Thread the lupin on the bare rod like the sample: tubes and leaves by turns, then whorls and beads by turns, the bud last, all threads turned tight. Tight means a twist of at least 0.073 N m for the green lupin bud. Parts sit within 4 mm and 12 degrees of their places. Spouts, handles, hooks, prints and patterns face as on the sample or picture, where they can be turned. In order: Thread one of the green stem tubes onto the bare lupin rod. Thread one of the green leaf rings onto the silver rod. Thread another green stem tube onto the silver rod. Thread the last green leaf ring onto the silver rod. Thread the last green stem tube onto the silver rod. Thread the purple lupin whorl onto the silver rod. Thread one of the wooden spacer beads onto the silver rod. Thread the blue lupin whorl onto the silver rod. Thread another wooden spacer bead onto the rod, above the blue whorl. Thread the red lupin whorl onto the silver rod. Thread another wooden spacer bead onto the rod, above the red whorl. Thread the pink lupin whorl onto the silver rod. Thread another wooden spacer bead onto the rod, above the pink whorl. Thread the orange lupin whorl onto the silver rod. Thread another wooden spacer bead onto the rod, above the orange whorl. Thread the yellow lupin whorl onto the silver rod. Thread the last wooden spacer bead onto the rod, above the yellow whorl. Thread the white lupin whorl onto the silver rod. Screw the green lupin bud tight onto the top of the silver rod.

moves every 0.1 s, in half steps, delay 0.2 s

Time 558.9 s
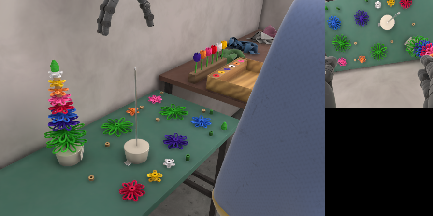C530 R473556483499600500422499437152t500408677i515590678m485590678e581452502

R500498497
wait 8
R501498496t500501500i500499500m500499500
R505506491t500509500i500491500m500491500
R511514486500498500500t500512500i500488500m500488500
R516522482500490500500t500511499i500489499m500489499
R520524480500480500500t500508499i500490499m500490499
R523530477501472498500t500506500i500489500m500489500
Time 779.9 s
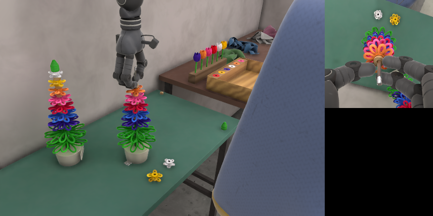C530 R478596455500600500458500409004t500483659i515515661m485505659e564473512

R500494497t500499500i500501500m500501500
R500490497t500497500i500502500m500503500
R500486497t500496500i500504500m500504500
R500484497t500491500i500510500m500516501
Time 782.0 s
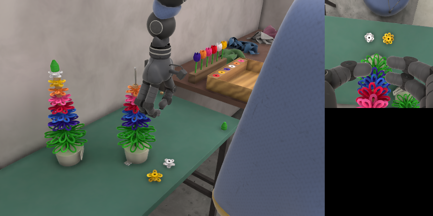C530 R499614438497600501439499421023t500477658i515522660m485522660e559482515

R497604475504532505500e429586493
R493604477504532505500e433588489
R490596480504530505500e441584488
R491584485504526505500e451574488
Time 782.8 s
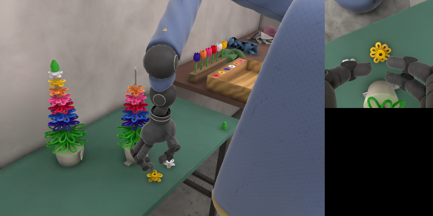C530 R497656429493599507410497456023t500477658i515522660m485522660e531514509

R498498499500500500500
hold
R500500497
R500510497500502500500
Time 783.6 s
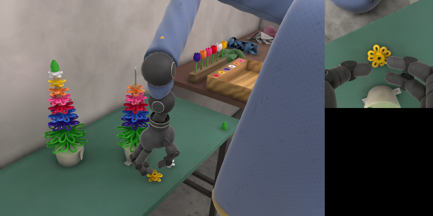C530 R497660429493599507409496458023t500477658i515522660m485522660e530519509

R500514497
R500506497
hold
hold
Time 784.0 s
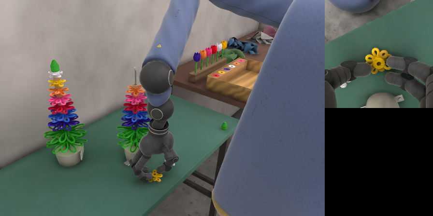C530 R496666428493599507409496459023t500477658i515522660m485522660e528524509

R501498498
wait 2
Rt500504500i500495500m500495500
hold
Ri500495500m500495500
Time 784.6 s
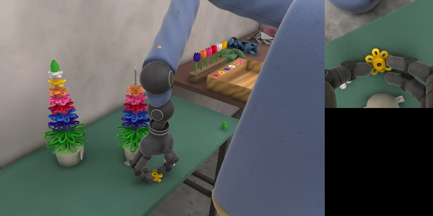C530 R496666429493599507409496459023t500477658i515522660m485522660e528524509

Rt500498500i500501500m500495500
Rt500500499i500499500m500500499
Rt500502499i500498499m500500499
Rt500503499i500497499m500500499
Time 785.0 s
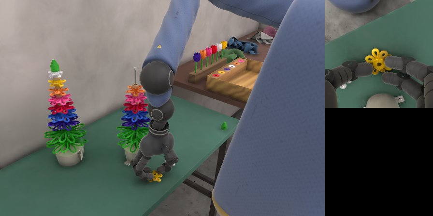C530 R496666428493599507409496459016t500478658i515519660m485516660e528524509

hold
Rm500499500
Ri500497499
hold
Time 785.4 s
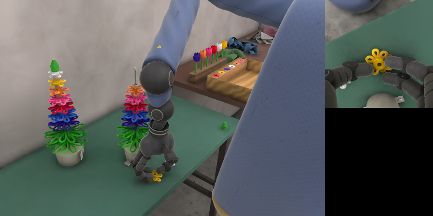C530 R496666429493599507409496459015t500479658i515518660m485516659e528524509

hold
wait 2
Ri500497499
Rt500503499m500499500
hold
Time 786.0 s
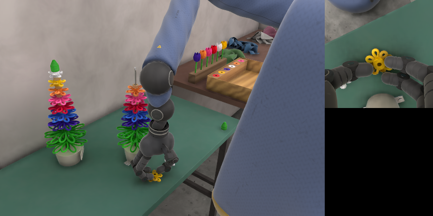C530 R496666429493599507409496459015t500479658i515518660m485515659e528524509

hold
R500488497i500496499e503486500
R500472497t500503499
R500450497m500499500
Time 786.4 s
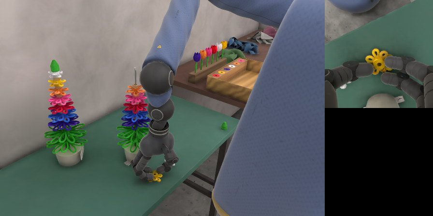C530 R496666429493599507409496459014t500480658i515518660m485515659e528524509

R498428499500498500500t500503499
R498410499500486500500i500497499e534426506
R498398499500474500500m500499500e542414505
R497394500500468500500i500496499e549414505
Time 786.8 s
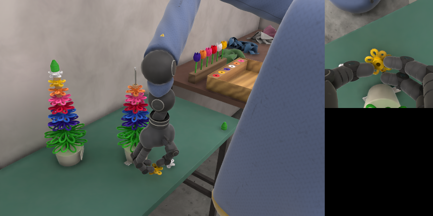C530 R496656428493599507409496458012t500481658i515517660m485514659e531515509

R497394500501466498500e554420509
R496396502501466498500t500503499m500499500e558424510
R496396502498466499500e564426506
R496394502498466499500e566428506
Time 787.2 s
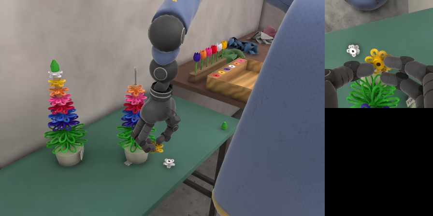C530 R496633429491599506421496439011t500481658i515517661m485513659e541496510

R495394504498466499500e567434501
R494396505500466500500
R492396507500466500500
R490396510500466497500e567446498
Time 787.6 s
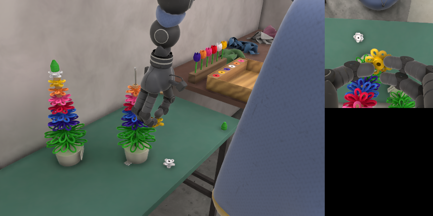C530 R496610430490599503440496420011t500481659i515517661m485513659e555479510

R486398515500468497500e564448496
R475402526500468500500e561458499
R468412538500468500500e556468500
R461426554500478500500e544478501
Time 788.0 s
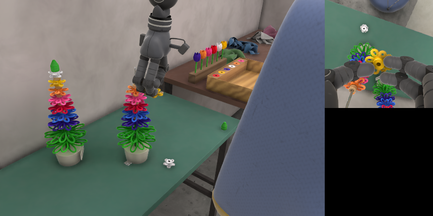C530 R494588432490599500462496408011t500481659i515517661m485513659e569466509

R456442564500490500500e529488502
R454470566500496500500e514500505
R461496561e502510507
R471508544
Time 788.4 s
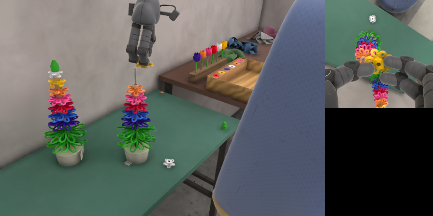C530 R485571444489599498478496403011t500481659i515517661m485513659e579460510

R485508526
R495504509
hold
Ri500495498
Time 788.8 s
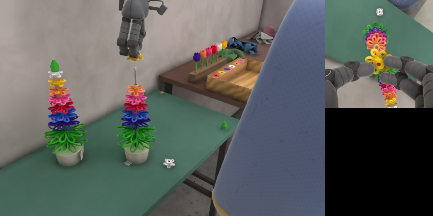C530 R479572454490599497479495402011t500481659i515517661m485512659e579462511

R498498496
hold
hold
R500508497
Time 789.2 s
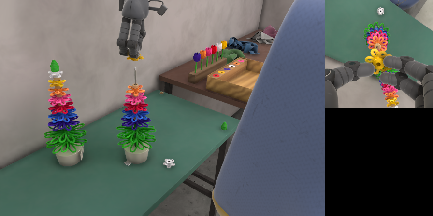C530 R479572455489599498479496402011t500481659i515517661m485512659e579462511

R500518497
R500522497
R500520497
R501516496
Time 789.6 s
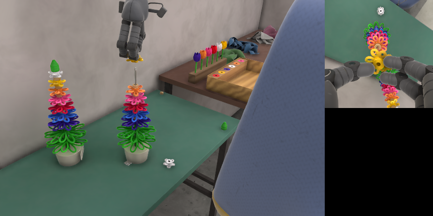C530 R479574455489599498479496402011t500481659i515517661m485512659e578464512

R501510496
R500508497
R498508496
hold
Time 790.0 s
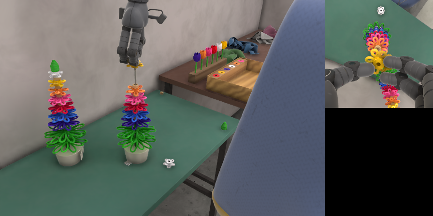C530 R479578455490599498479496402011t500481659i515517661m485512659e577466513

R500500497
hold
hold
R500506497501502498500
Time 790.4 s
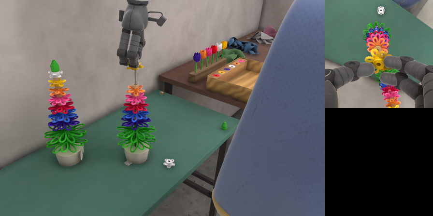C530 R479579455489599498479496402011t500481659i515517661m485512659e576467513

R500514497501504498500
R498524499500508500500
R500532500500510500500e491518511
R500540500500512500500e487522510
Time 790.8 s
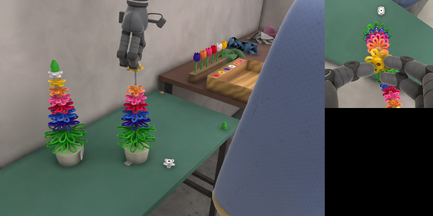C530 R479581455490599499477496403011t500481659i515517661m485512659e575467513

R498542499502512501500e486526512
R498534499502510501500e489524511
R500520500500506500500e494516508
R501508498
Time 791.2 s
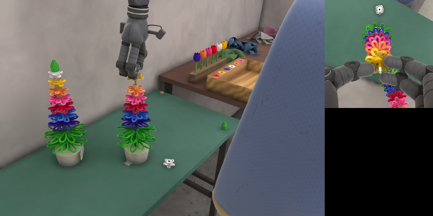C530 R479589455490599499469496405011t500482659i515517661m485512659e572472515

hold
hold
Rt500501500i500497499
Rt500500501i500499500
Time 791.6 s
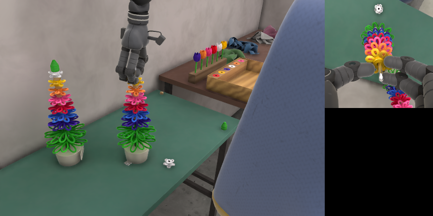C530 R479592455490599500466496406010t500482658i515517661m485512659e571473516

Rt500498500i500502500m500502500
Rt500497500i500503500m500503500
Rt500495500i500504500m500505500
Rt500494500i500506500m500508501
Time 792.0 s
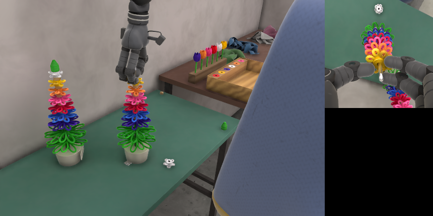C530 R479592455490599500466496406012t500481659i515519661m485513659e571473516

Rt500496500i500505499m500508501
Ri500502499
hold
hold
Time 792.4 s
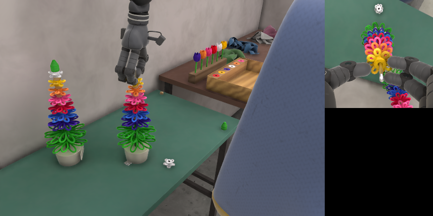C530 R479592455490599500466496406025t500475659i515524661m485521660e571473516

hold
R500496497
R500494497
R500492497
R500488497
R500484497
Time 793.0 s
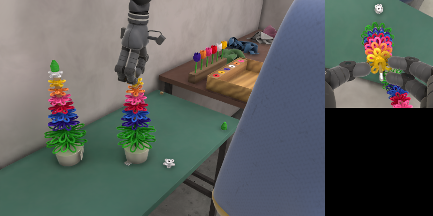C530 R479592455490599500466496406026t500475659i515524660m485523660e571473516

R500486497
R500492497
hold
hold
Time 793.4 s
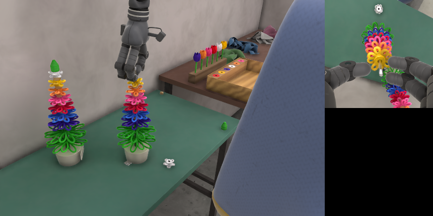C530 R479589455490599500466496406026t500475659i515524660m485523660e572472515

R508496493
R521490489
R545484484
R567484486e550490513
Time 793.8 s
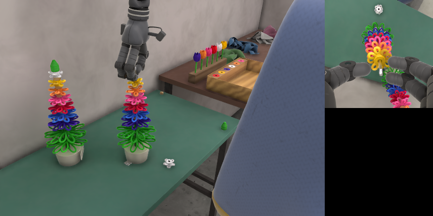C530 R479589455490599500466496406026t500475659i515524660m485523660e573472515

R582498505e567500524
R584516532500500497500e577514534
R570532557e574530539
R549540573501500496500e562538540
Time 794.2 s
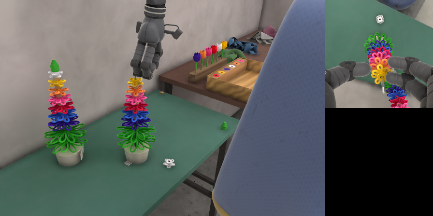C530 R493587454489599500466496406026t500475659i515524660m485523660e583470518

R531546582e550542536
R515548585501502496500e540544533
R506548588e532544530
R500548588501500498500e526542525
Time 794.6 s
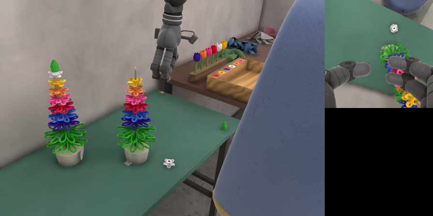C530 R505596470491600500466497406026t500475659i515524660m485523660e598477527

R497548589502500497500e517542523
R494548589e511542521
R491550587501500498500e508538519
R487550586501500498500
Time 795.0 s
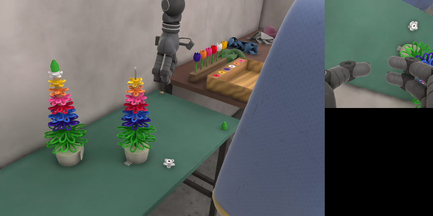C530 R505607490494600499466497406026t500475659i515524660m485523660e603486533

R487550586
R487552586504502498500
R488554584e489536511
R488554584501500498500e487534510
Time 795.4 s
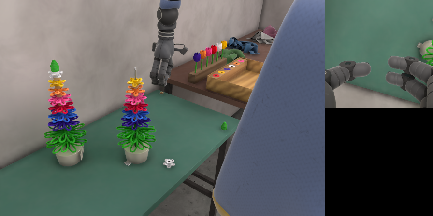C530 R502619510495600499466497406026t500475659i515524660m485523660e604495537

R490552585501500498500
R488552584
R488554584503502500500
R488552584504502498500e472538506
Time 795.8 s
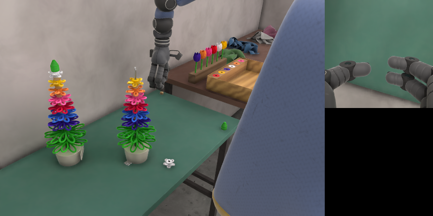C530 R500631529498600499465498406026t500475659i515524660m485523660e601502539

R488552584e468540506
R487550583503500500500e477566513
R490546575501500498500e480568513
R493540565
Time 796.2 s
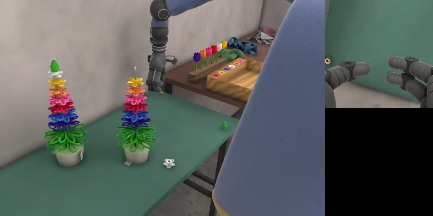C530 R497644549499600499464499407026t500475659i515524660m485523660e596511540

R493526545
R493512525
R495502509
hold
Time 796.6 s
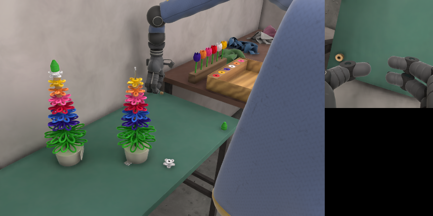C530 R496653564500600499464499407026t500475659i515524660m485523660e592521542

hold
hold
hold
hold
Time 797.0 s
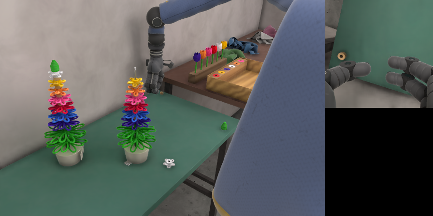C530 R495654565500600500464500407026t500475659i515524660m485523660e591522542

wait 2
Rt500492501i500508500m500509500
Rt500487505i500516509m500517509
Rt500483514i500517516m500518516
Rt500475516i500523515m500524515
Rt500473511i500525508m500525508
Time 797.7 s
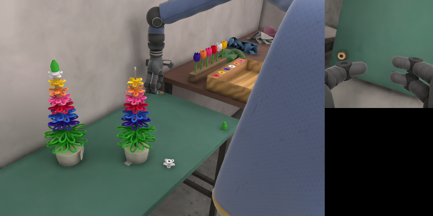C530 R495654565500600500464500407047t500465662i515535666m485535666e591521542

Rt500472505i500524503m500524503
Rt500473501i500527501m500527501
Rt500475501i500527501m500527501
Rt500485501i500517501m500517501
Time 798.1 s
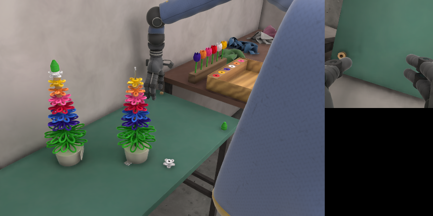C530 R495654565500600500464500407110t500432677i515565678m485565678e591521542

Ri500511499m500511499
Rt500494498
Rt500495498
Rm500501500
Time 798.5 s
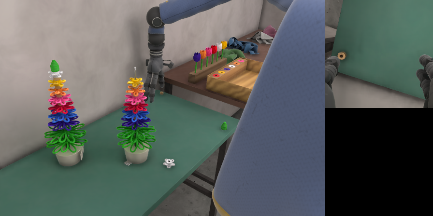C530 R495654565500600500464500407152t500412678i515588679m485589678e591521542

R498498499t500499500i500501500
R498502499499500502500
R498510499497500500500
R497516500496500502500
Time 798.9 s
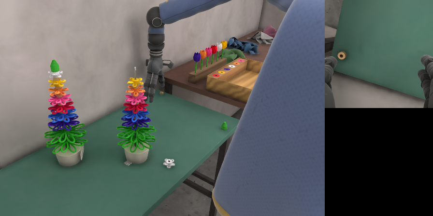C530 R495654565500600499464499407152t500408676i515591678m485590678e591522542

R497520500
R500518500
R500514497
R500510497
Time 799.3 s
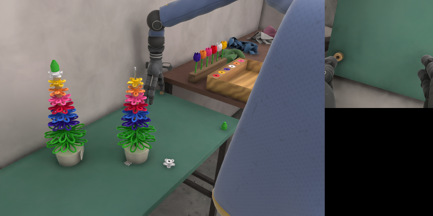C530 R495658566499600497464497407152t500408677i515591678m485590678e591525543

R500506497
R500502497
R500500497
hold
